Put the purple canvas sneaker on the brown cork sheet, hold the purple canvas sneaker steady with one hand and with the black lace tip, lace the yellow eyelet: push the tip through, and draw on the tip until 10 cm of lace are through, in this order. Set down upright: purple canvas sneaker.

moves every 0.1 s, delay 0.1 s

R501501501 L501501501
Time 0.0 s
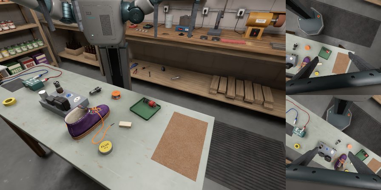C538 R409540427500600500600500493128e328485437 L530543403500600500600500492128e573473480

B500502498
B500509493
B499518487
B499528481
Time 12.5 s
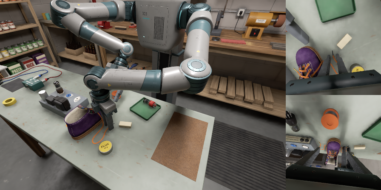C538 R450611387461567437585500448114e404525442 L457631356500600500568500426024e542562355

hold
hold
L501501501500500500476
hold
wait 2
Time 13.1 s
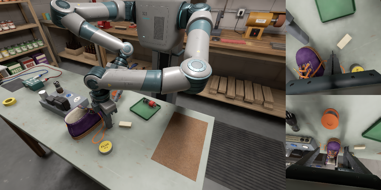C538 R450611387461567436585500448114e404525442 L457631356500600500568500426002e542562355

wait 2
R498504497 L500485501
R496508493 L500468501
R493512489 L500452498500502500500
R492514488500499500500 L502448496500505500500
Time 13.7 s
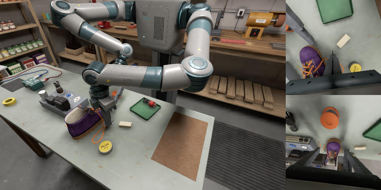C538 R448614385461567437585500448114e404527442 L457622356500600500567500426002e542558354

R491516486 L503454494500513500500
R491518484 L503464493500521499500
R491519483 L503472492500526499500
R491519483500499500500 L503473490500528500500
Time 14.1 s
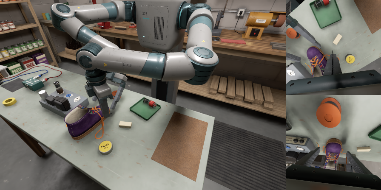C538 R445620379462567436586500449114e403530443 L458608353500600500550500413002e543549352

R491516485 L503474489500529500500e501477497
R492514486 L503473489500529500500e499478498
R493513488 L503473489500528500500e498481499
R494511490 L503475491500526500500e499482499
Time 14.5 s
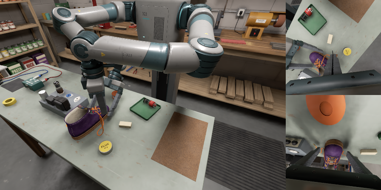C538 R442625374462567436586501449114e403533443 L459598349500600500516500401002e543542351

R496508494 L503483493499518500500e497489500
Le498493500
L500498500500503500500
hold
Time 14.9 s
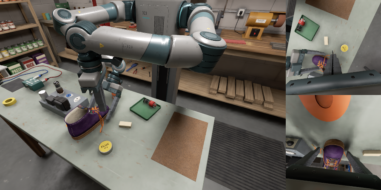C538 R441627372462567436586500449114e403535443 L460594347500600500500500400002e544539351

hold
hold
R501500501500499500460
R501500501500499500460
